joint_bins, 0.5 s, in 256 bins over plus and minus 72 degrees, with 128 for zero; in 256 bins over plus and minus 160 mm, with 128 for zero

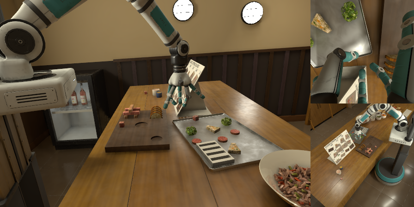R joints -15 46 92 0 42 -91, 621 151 113, 0 0 -100, -27 96 0, 40, tips 0 -28 147, 113 -36 129, 17 22 147, -16 22 146, -112 -36 130. Torso joints 878. Base. Camera 276 -684 402, 24 92 -30, 96 -27 -7

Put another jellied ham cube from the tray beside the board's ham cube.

132 147 96 129 140 98 66 128 128 128 128 128 128 128 129 128 128 128 128 128 128 128 128 128 128 128
